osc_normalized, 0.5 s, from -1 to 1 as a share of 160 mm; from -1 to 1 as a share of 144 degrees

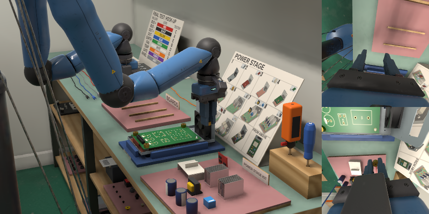R 521 -125 136, 0 -1 -100, 98 20 -1, 16. L 368 252 137, 0 0 -100, 100 0 0, 50. Base. Camera -138 -1462 704, 33 88 -33, 93 -36 -3

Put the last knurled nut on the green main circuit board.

[-0.001, 0.486, -0.249, 0.003, -0.001, 0.218, 0.81, 0.000, 0.000, 0.000, 0.000, 0.000, 0.000, -0.07, 0.000, 0.000, 0.000]
